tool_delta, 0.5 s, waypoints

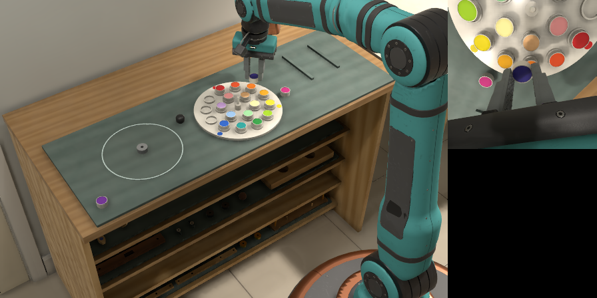R 67 1034 1379, 0 100 1, -97 0 25, 25. Camera 1123, -1 69 72, 100 2 0

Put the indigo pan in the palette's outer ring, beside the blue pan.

R616576507499501500490
